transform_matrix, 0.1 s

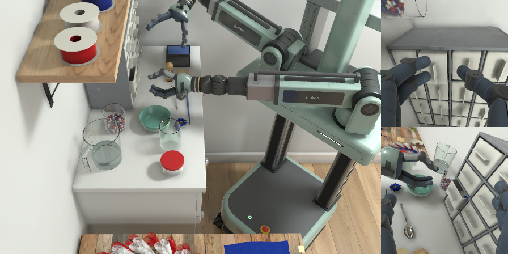R 308 -524 241, 90 29 -32, 40 -84 37, 126, tips 0 -75 146, 12 74 147, -12 74 147. L 461 -438 147, 57 -81 -11, 1 -13 99, 35, tips 0 25 146, 12 -26 147, -12 -26 147. Camera 1140 398 1083, -49 -46 -74, -70 72 1
right matrix: 0.166 0.400 0.902 0.308 0.464 -0.838 0.286 -0.524 0.870 0.371 -0.324 0.241; gripper: 0.126; thumb: 0.000 -0.075 0.146; index: 0.012 0.074 0.147; middle: -0.012 0.074 0.147
left matrix: 0.822 0.008 0.569 0.461 0.565 -0.131 -0.814 -0.438 0.068 0.991 -0.112 0.147; gripper: 0.035; thumb: 0.000 0.025 0.146; index: 0.012 -0.026 0.147; middle: -0.012 -0.026 0.147

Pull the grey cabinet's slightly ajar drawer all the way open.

left matrix: 0.793 0.056 0.607 0.435 0.609 -0.086 -0.788 -0.479 0.008 0.995 -0.102 0.122; gripper: 0.030; thumb: 0.000 0.021 0.145; index: 0.012 -0.023 0.147; middle: -0.012 -0.023 0.147
